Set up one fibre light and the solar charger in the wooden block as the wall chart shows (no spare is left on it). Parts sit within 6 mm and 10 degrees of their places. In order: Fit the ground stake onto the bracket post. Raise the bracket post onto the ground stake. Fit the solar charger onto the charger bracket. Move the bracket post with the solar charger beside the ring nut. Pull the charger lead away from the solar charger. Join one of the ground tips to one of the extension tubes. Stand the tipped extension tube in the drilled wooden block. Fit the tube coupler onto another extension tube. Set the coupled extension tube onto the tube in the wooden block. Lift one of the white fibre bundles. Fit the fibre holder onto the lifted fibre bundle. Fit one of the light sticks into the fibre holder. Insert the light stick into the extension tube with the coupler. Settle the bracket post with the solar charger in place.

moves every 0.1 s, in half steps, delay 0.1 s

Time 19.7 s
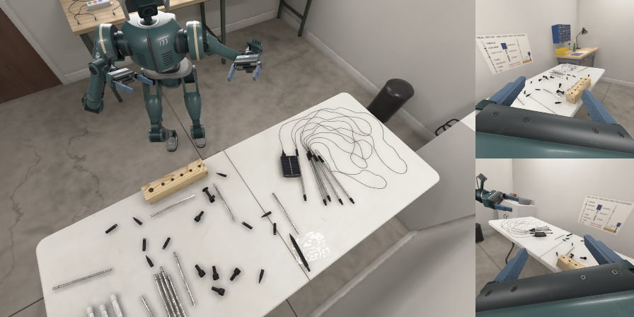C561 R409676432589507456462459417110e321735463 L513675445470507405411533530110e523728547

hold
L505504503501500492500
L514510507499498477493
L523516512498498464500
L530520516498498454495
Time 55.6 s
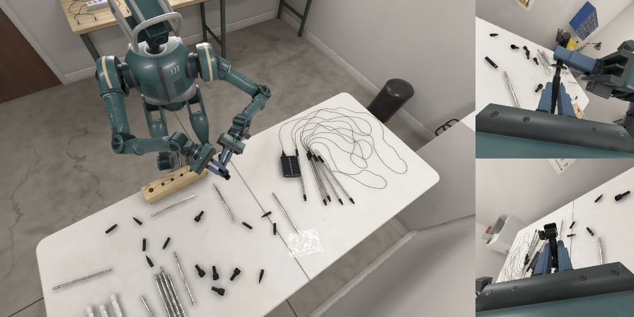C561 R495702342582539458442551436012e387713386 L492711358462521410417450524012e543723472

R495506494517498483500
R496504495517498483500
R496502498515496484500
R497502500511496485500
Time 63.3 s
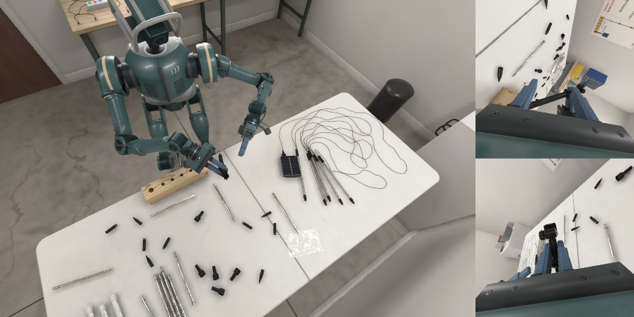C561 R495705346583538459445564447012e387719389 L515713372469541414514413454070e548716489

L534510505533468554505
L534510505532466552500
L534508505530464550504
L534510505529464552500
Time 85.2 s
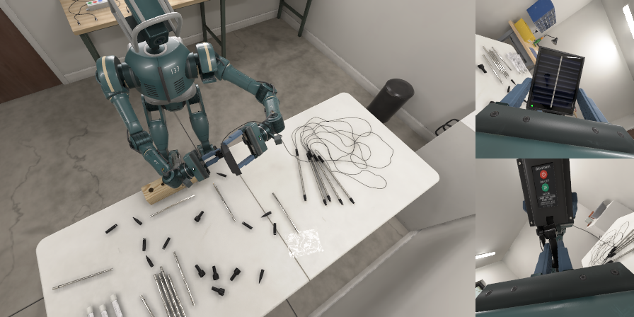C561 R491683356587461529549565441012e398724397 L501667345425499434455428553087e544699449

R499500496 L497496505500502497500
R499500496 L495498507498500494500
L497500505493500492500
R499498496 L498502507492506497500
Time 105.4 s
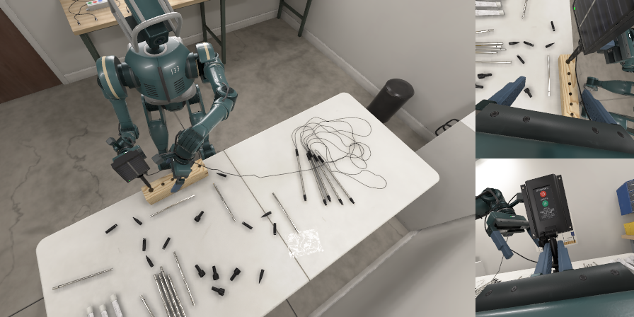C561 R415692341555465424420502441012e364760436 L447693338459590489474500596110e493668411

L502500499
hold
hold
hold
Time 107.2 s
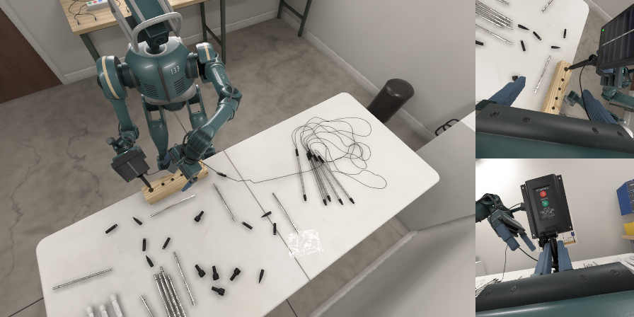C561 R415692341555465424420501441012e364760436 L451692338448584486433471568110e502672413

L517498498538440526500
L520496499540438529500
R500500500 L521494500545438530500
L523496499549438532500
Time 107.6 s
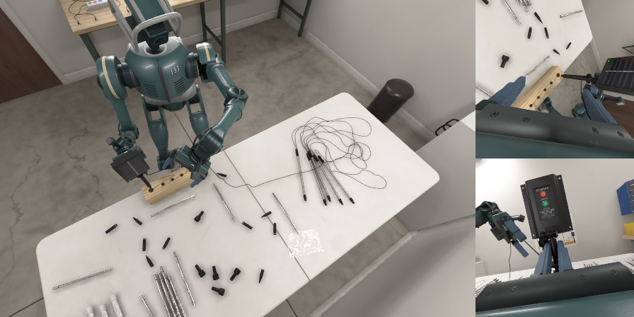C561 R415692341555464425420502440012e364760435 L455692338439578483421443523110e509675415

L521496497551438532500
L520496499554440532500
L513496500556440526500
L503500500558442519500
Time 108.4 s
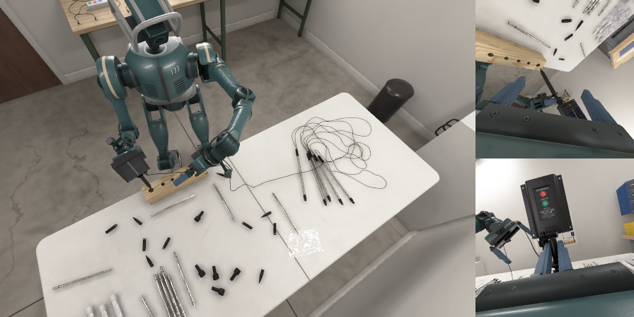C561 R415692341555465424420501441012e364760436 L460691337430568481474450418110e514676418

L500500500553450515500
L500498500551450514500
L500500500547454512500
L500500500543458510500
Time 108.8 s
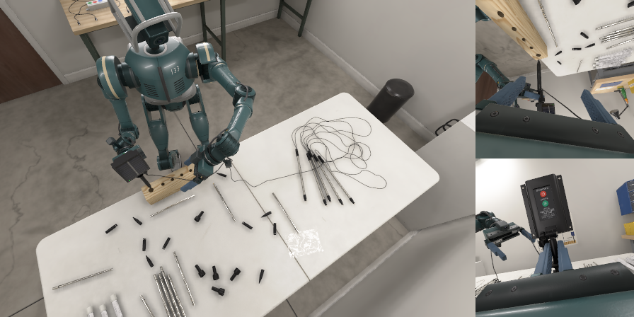C561 R415692341555465424420501441012e364760436 L460691337430568481516489402110e515674418

L500500500540462510500
L500498500538466510500
L500500500533468508500
L500500500528472508500
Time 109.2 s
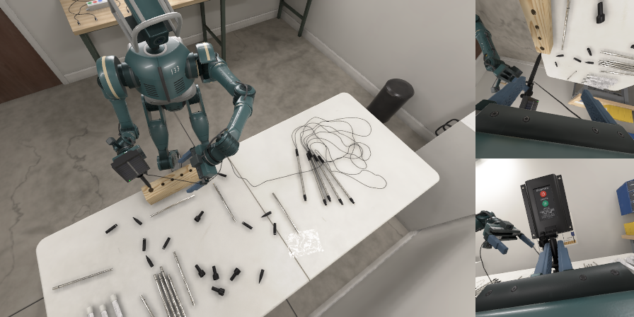C561 R415692341555465424420502441012e364760436 L460691337430568481539515409110e514672418

L501500502515484505500
hold
hold
L500500500500500500500
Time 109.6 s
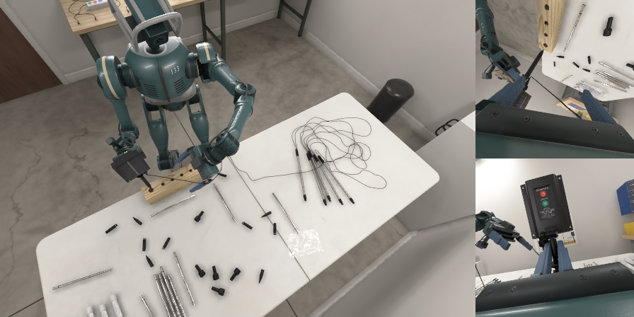C561 R415692341555465424420502441012e364760436 L460691337429568481547525415110e515672419

hold
hold
hold
hold
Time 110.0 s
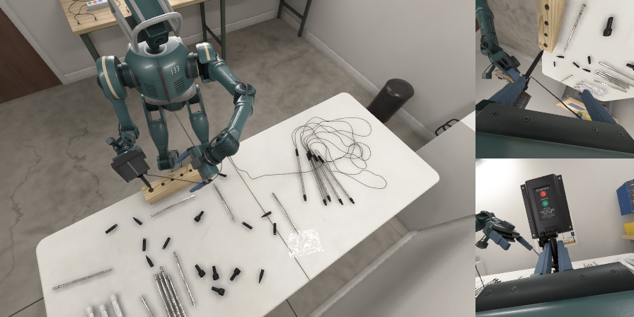C561 R415692341555465424420502441012e364760436 L460691337429568481547525415110e515672419

hold
L500498500500500500460
L500496500500500500460
L500494500500500500460
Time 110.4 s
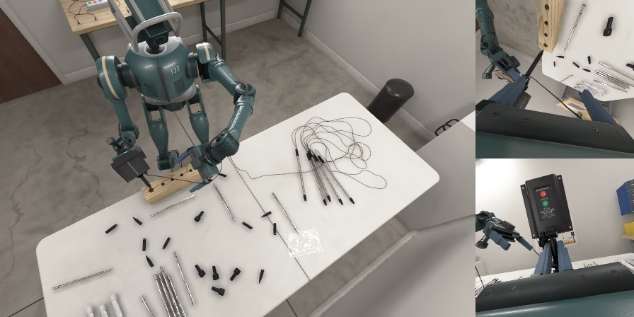C561 R415692341555465424420501441012e364760436 L460691337429568481547525415102e515672419

L500494500500500500460
L500496500500500500460
L500496500500500500460
L500494500500500500460
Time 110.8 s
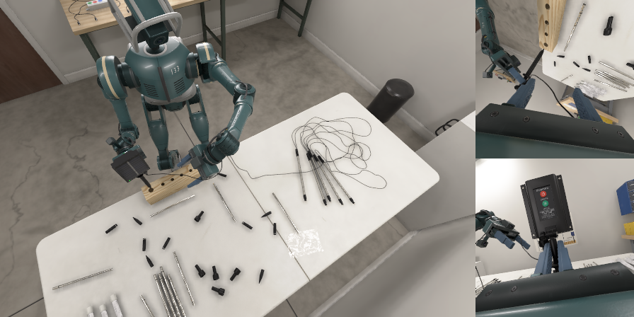C561 R415692341555465424420501441012e364760436 L460690337429568481547525415061e515672419

L498494501500500500460
L498490507500500500468
L496486517
L494480524
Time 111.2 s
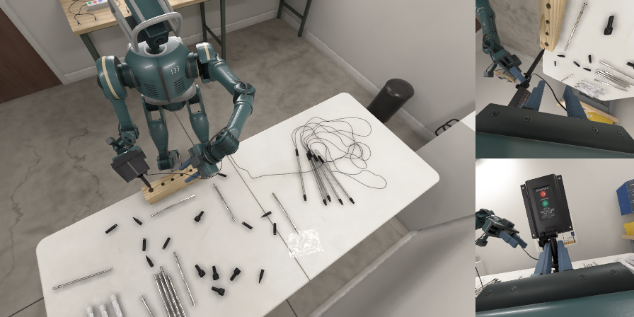C561 R415692341555465424420501441012e364760436 L459688338429568481547525415030e516671419

L492476528
L489472530
L489470533
L489468536
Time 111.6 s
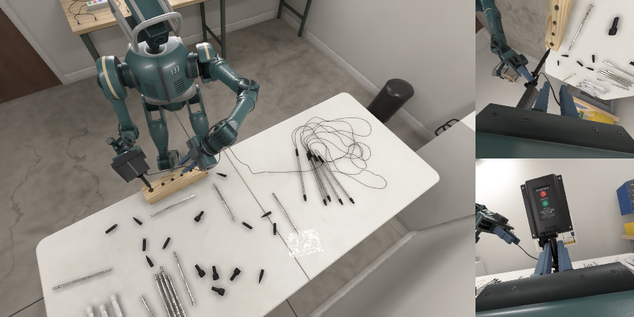C561 R415692341555465424420501441012e364760436 L457682345429568481547525415020e520668423

L489468536
L489472533
L491474529
L492478525
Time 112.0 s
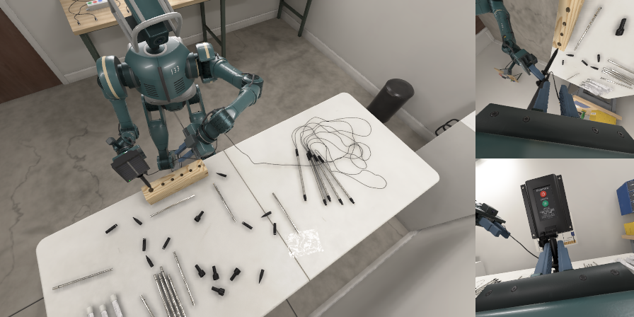C561 R415692341555465424420501441012e364760436 L455677351429568480547525415020e523665426

L496484520
L496490511
hold
hold
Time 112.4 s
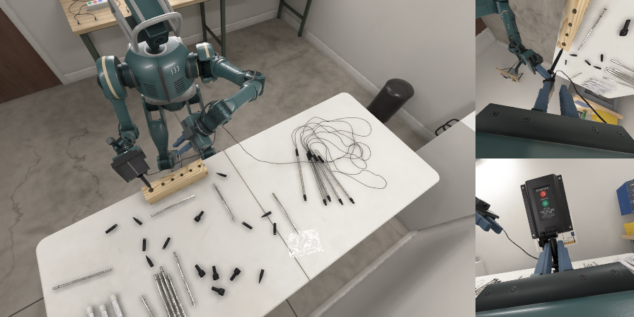C561 R415692341555465424420501441012e364760436 L454674355429568480547525415020e524664428

hold
hold
hold
hold
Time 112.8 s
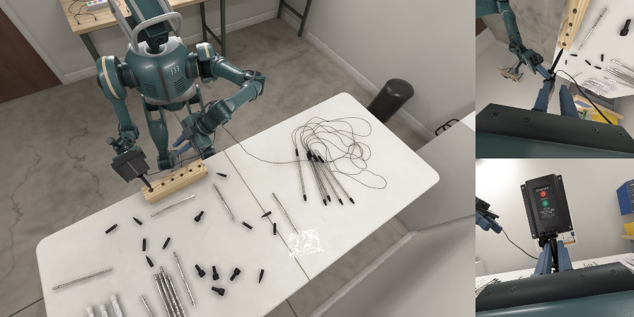C561 R415692341555465424420501441012e364760436 L454674355429568481547525415020e524664427

hold
hold
hold
hold
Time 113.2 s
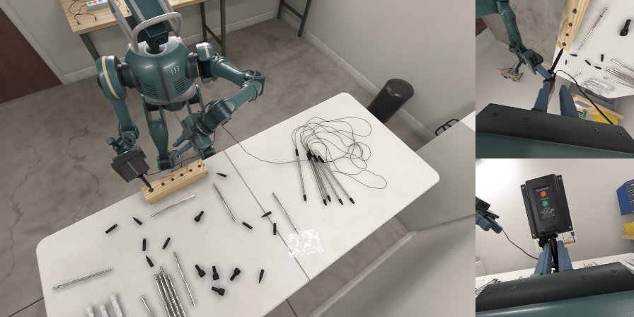C561 R415692341555465424420501441012e364760436 L454674355429568481547525415020e524664427

L494490500498500507500
L487480498496500517500
L486472496494500524500
L486468496494500526500
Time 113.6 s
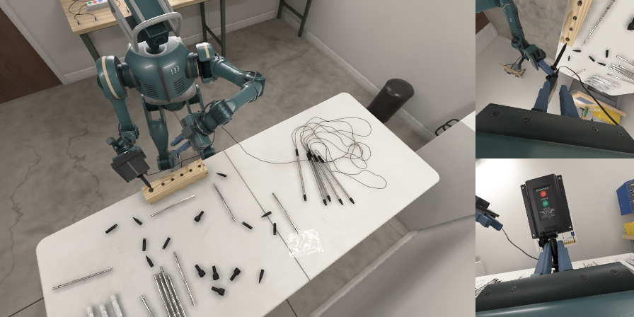C561 R415692341555465424420501441012e364760436 L452670354423560479544527415020e525666428

L486464496492500531500
L486458496492500533500
L488456495492500536500
L489454496490500538500
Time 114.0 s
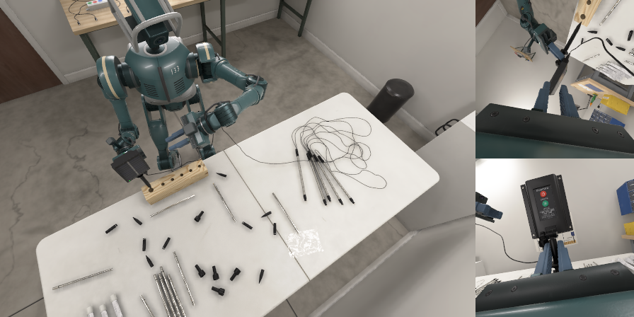C561 R415692341555465424420501441012e364760436 L449662353411538476537532413020e527672428

L495454497489500539500
L499454498490500540500
L501456502490500540500
L504456502489500539500
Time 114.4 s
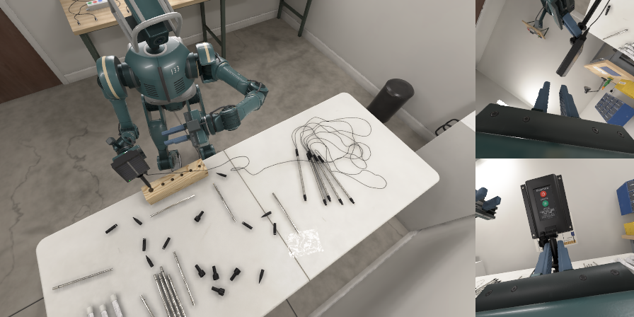C561 R415692341555465424420501441012e364760436 L448652353404509474527534410020e529681428

L506460500490500538500
L507464502492500536500
L510470502492500531500
L511472504492500528500
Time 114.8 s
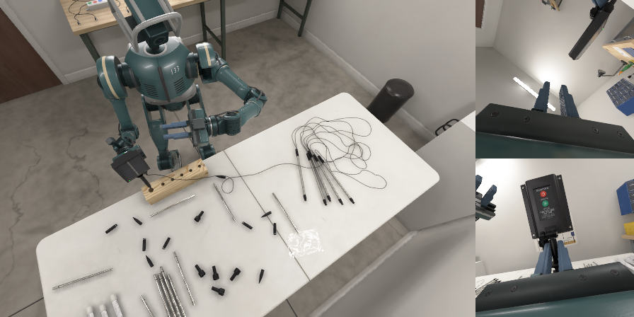C561 R415692341555465424420501441012e364760436 L450643353405480474518533407020e528690427

L510476502492500525500
L510482502494500521500
L507490502498500513500
hold
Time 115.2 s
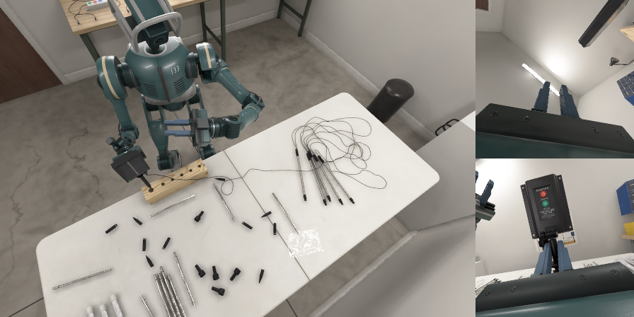C561 R415692341555465424420501441012e364760436 L452640354409468475514532406020e527696427

hold
hold
hold
hold
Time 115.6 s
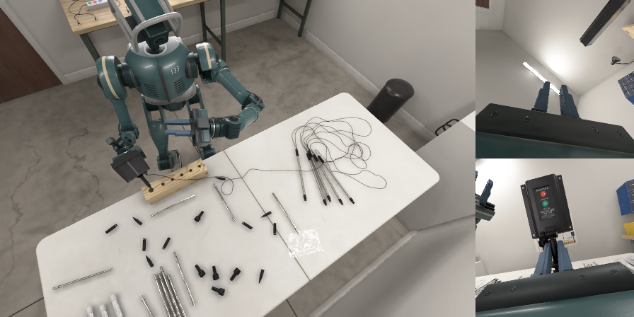C561 R415692341555465424420501441012e364760436 L452640354409468475514532406020e527697427

hold
R495504504497500500500
R492510507496500498500
R487518509495500497500
R487524509495500497500
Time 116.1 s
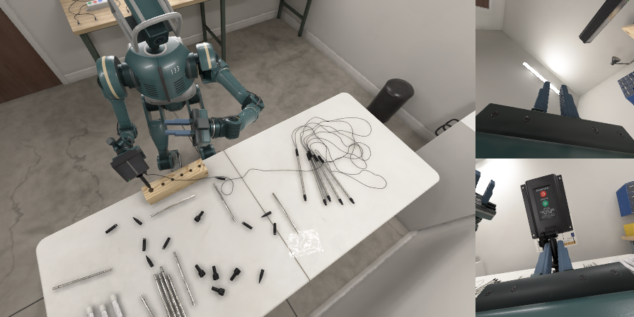C561 R414694342555462425420501441012e359760438 L452640354409468475514532406020e527696427

R488526508495500497500
R494528505
R498526501499500498500
R500520500
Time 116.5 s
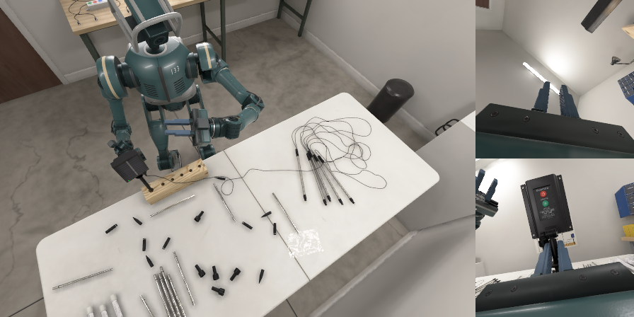C561 R412700344554459426420501441012e351760441 L452640354409468475514532406020e527696427

R500510500
hold
hold
hold
R500510500
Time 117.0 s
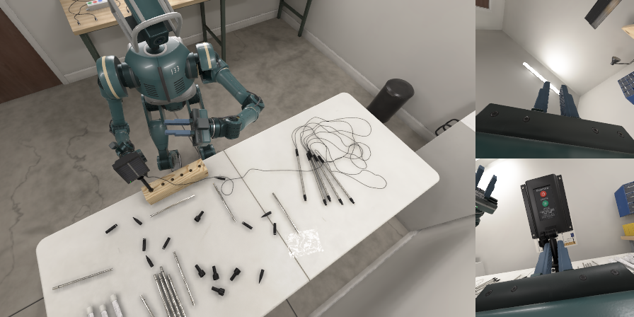C561 R412701343554459426420501441012e350760441 L452640354409468475514532406020e527696427

R502520499
R502526499
R502524499
R503524497
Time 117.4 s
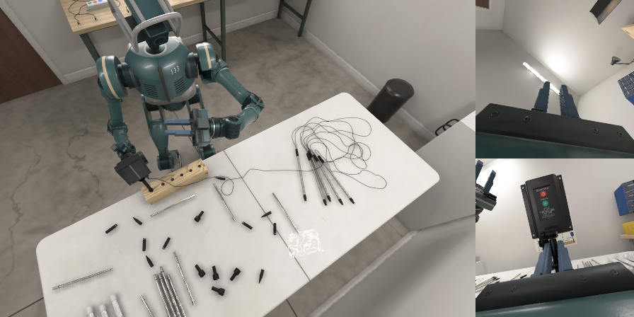C561 R412706343554459426420501441012e346759442 L452640354409468475514532406020e527696427

R503524495
R506526495
R505526496
R502520499
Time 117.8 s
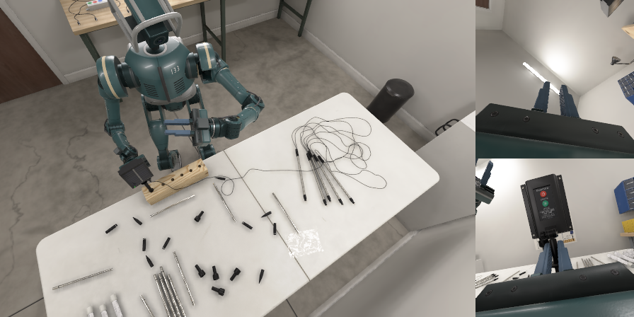C561 R413712342554460426419500441012e343758441 L452640354409468475514532406020e527696427

R500516500
R500508500
R503504500
hold
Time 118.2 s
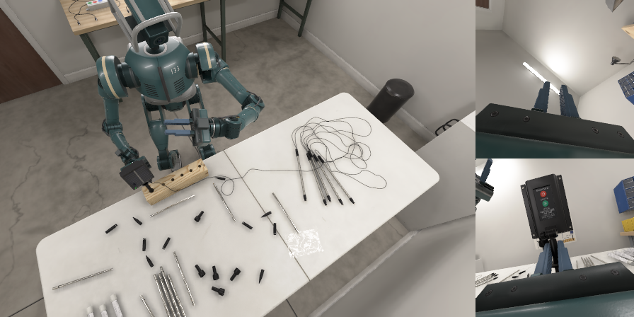C561 R413714342554459426419500441012e341757441 L452640354409468475514532406020e527696427

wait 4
R502502499500500500509
hold
R502500499
R500500500502500499509
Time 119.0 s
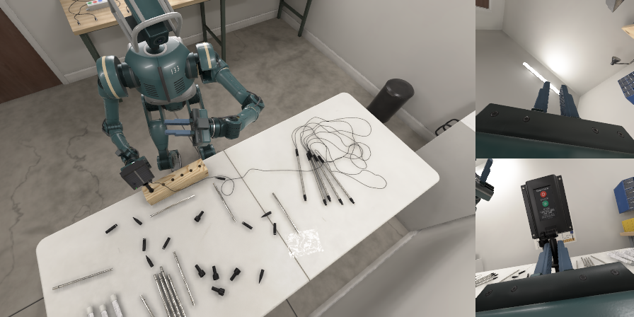C561 R413714342554459426419500441013e341757441 L452640354409468475514532406020e527697427

hold
R500500500500500500509
hold
hold
R500502500500500500510
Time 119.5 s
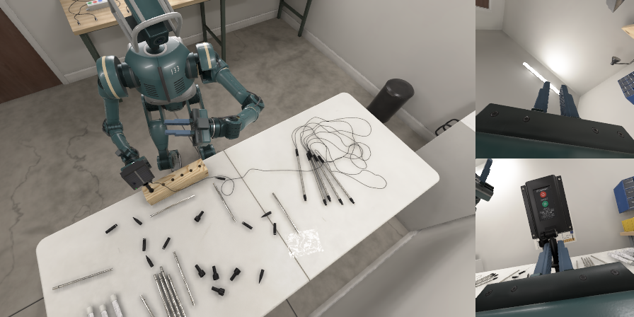C561 R413714342554459426419501441013e341757441 L452640354409468475514532406020e527696427

R500502500500500500503
R500500500500500500497
hold
R500500500500500500504
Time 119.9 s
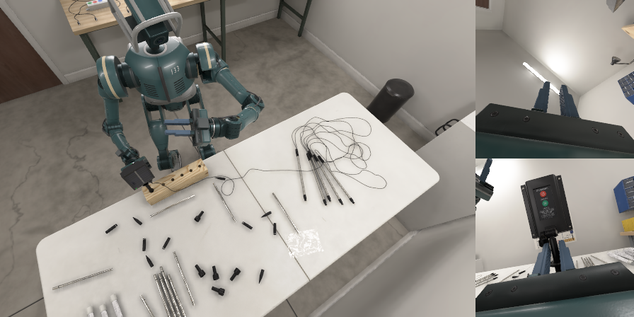C561 R413714342554459426419501441019e341757441 L452640354409468475514532406020e527696427

hold
R500500500
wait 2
R500500500500500500527
hold
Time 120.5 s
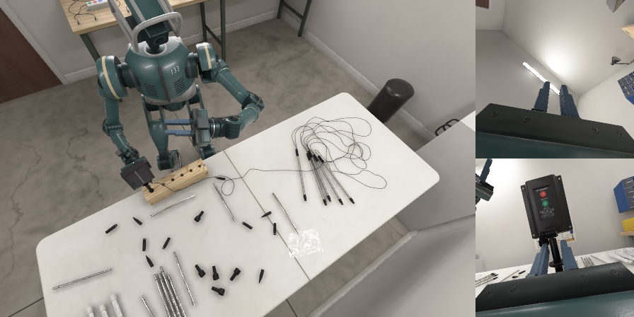C561 R413714342554459426419501441032e341757441 L452640354409468475514532406020e527696427

hold
hold
hold
hold
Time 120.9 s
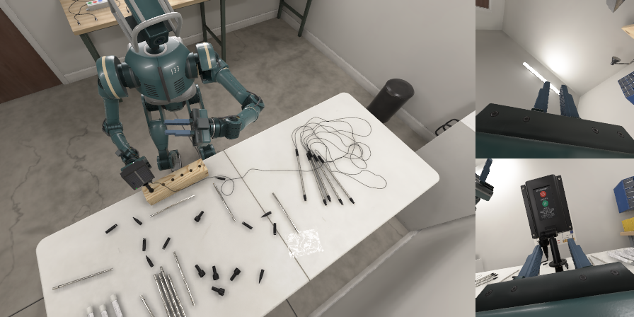C561 R413714342554459426419501441050e341757441 L452640354409468475514532406020e527696427

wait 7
R498502504
R486510520
R471520533501500502500
R459528520511498509500
R460528490521496521495 L502502499499498498500
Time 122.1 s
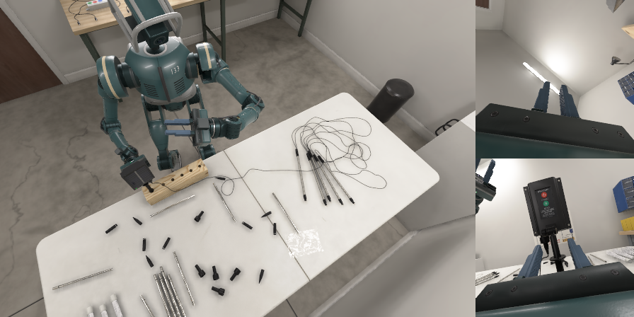C561 R409717347555461426420500441050e334756447 L452640354409468475514532406020e527696427

R473520450534492534500e485488468 L513514497495494491500
R486512420544490542500e499482416 L526526496490488482503
R490508403548490546500 L541540496481482472500
R490508403547488549495 L553550494476478463500
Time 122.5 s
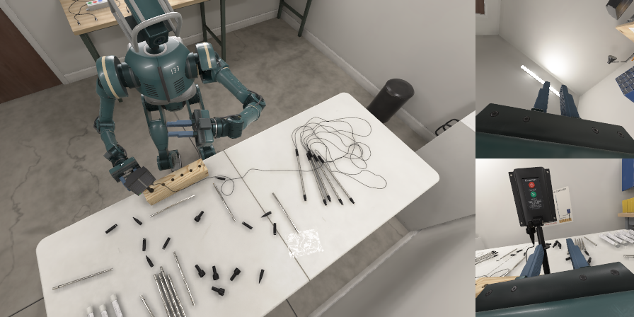C561 R404720334564496424424496436045e332751431 L455644353408475471523526406023e531695431

R489508404549488550500 L563558493472476455500
R487508408550488549500 L569566494471476448505
R488534431550488549500 L574570491470478444500
R491568462549486550500 L576570493469482442500
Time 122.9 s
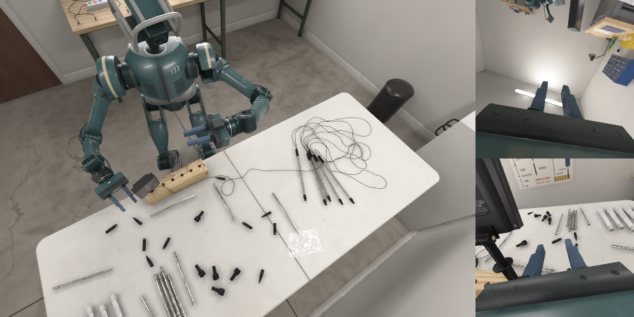C561 R401722314563545437431495428040e333731402 L469657352410500457543494410028e539692440

R493590492546486547500 L574568494470488441500
R496594511544488542500 L576568493473490438505
R498586513529492528500e530494482 L576570493475494437500
R500572506e515516503 L579570493476496436500
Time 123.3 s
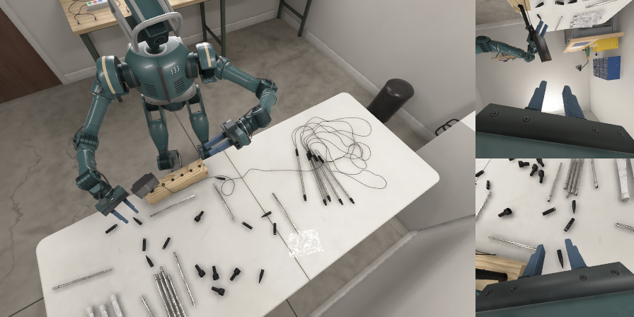C561 R399742313546581464439500421040e340724393 L488674350422531446537453420033e544689447

R500546503 L577574492479500436500
L570574487482504436505
L557582477484508435500
R500500500 L539586469486510435500
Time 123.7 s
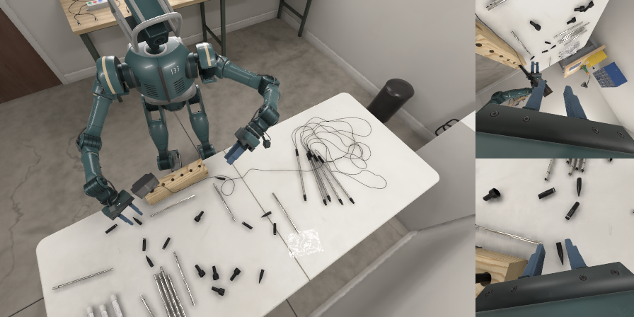C561 R399748313546582465439500420040e340726395 L502688348439554442511433427038e545687449

L520590459489512433500
L505586454492514436500
L495584451496516434500
L491584450499518435503
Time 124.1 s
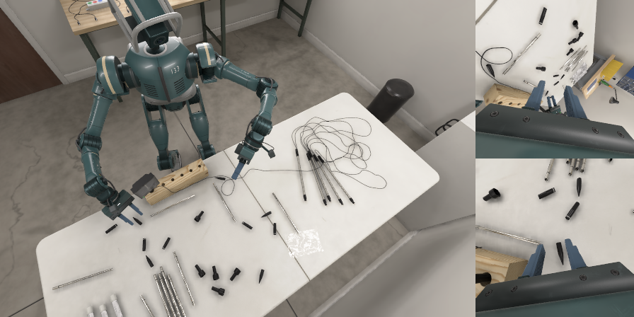C561 R399748313545582465439500421040e340726395 L506709338468576443464435433038e540687440

L490580451503520436500
L490582451506524437500
L490580451512524437500
L491582453516524439500
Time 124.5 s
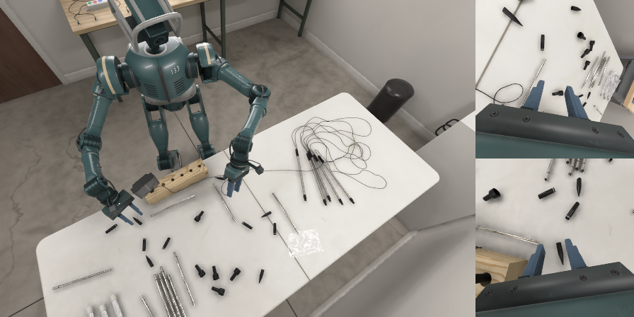C561 R399748313545582465439500421040e340726395 L504727328498587451429464440041e527686426

L493580461517524443500
L496580474518522450500
L498574486512514468500
L499564496505506488500
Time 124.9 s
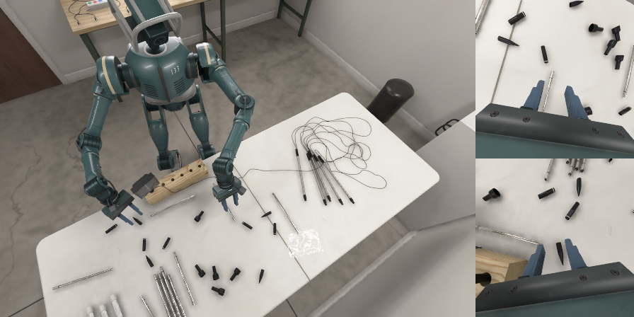C561 R399748313545582465439500421040e340726395 L503741322521589460414497449041e511689416

L501540502
L500516500
L499500498
hold
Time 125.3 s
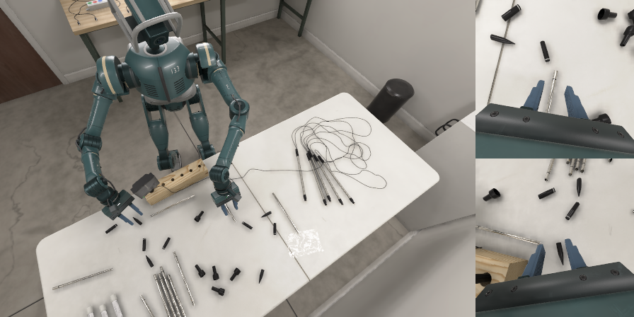C561 R399748313546582465439500421040e340726395 L503748322523589461413500450041e510691415

hold
hold
hold
R496512498 L500514500
R493528498 L502530499
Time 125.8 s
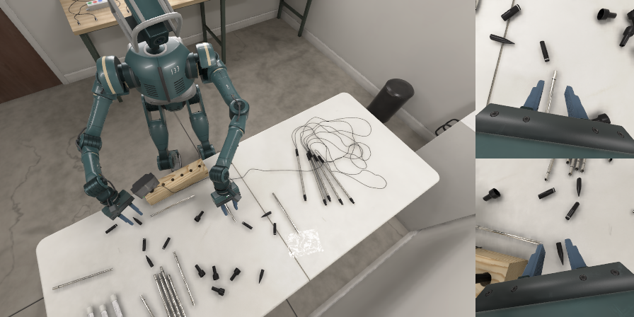C561 R399750313545582465439500421040e340726395 L503750322523589461413500450041e510692415

R490542498 L502544499
R493546498500498500500 L502546499
R494544500 L500544500
R500534500 L500536500
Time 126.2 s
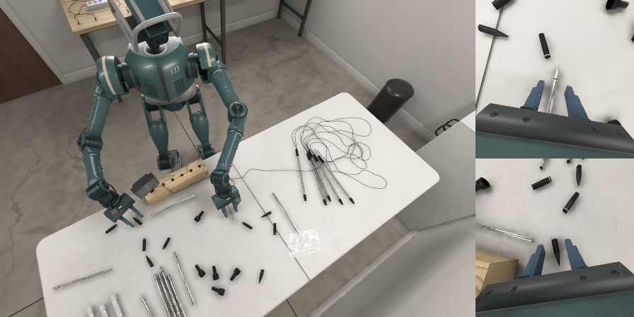C561 R397758312546582465440500420040e340729397 L503758321523589461413500450041e508697415

R500520500 L500520500
hold
hold
hold
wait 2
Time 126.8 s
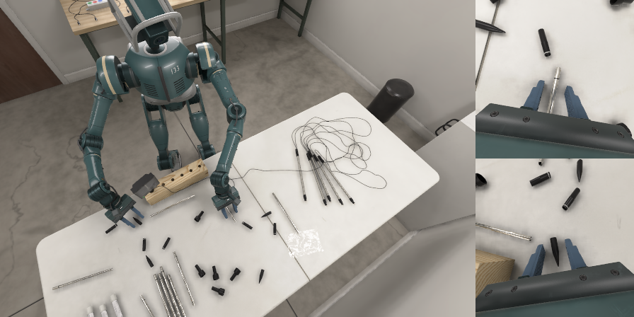C561 R397759312546581465440500420040e340729397 L503760321523589460413500450041e508697415

hold
R500506500 L500506500
R500502500501500502460 L500502500501500502460
R500500500 L500500500
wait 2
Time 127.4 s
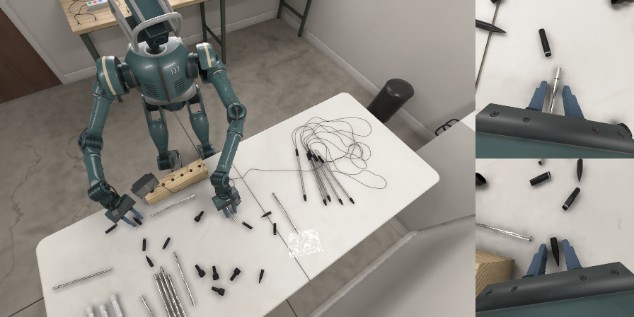C561 R397759312546582465440500420021e339729397 L503760321523589461413500450022e508697415

hold
hold
hold
hold
R500496500 L500496500
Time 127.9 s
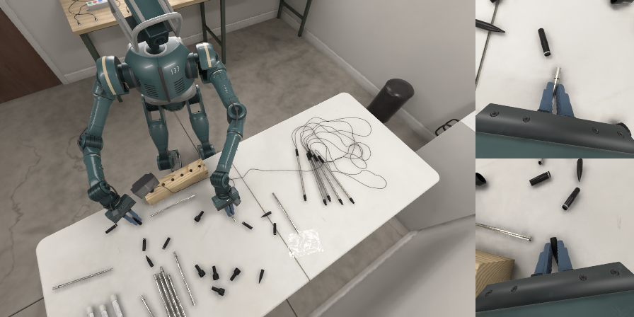C561 R397759312546582465440500420012e339729397 L503760321523589461413500450008e508697415

R500472500 L500472500
R498444504 L501444504500502500500
R494422524496492501500 L504426520495516504500
R491418548491482502500e465488509 L508424543491532508500
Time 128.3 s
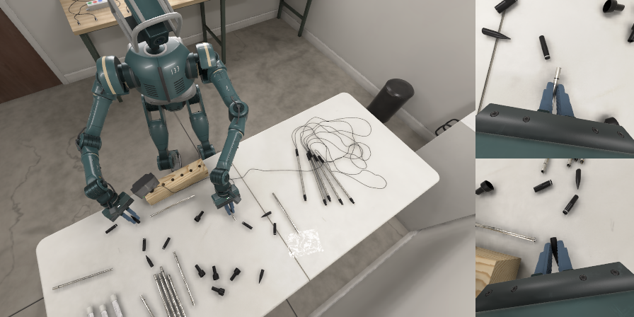C561 R397749314546581465442499419012e337726396 L503750323520589458411499454008e514692417

R487432580487472503500 L515444569489546512500
R482452605484466503500 L517464593486556515500
R484460622483462502500 L518476606485562516500e615500628
R492460626483462502500 L517478612483564517500
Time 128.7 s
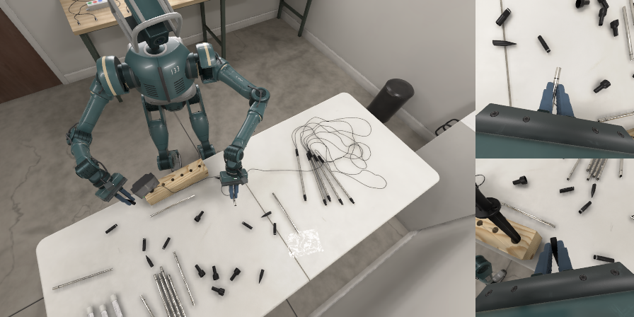C561 R394736335552579467461487409012e323726405 L507740341494585447401487491008e539690439

R519460623480460501500 L518476616483568517500
R554462615479460503500 L520476618483568517500
R586468597479460503500e521512490 L521478616483566517500
R609472581477460501500e554522467 L522478618482566516500
